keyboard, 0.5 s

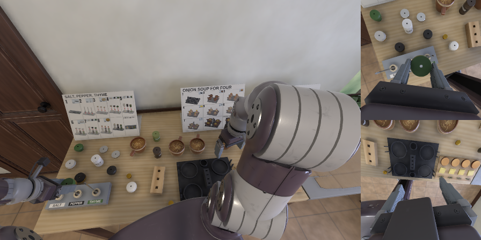R 193 532 324, 1 100 0, 92 -1 38, 94. L -461 639 222, 14 91 40, 93 2 -37, 51. Base. Head -22 48. Camera 1705, 0 74 67, 100 0 0

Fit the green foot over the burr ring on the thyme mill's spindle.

L> d24 f2 s12 e2 x11
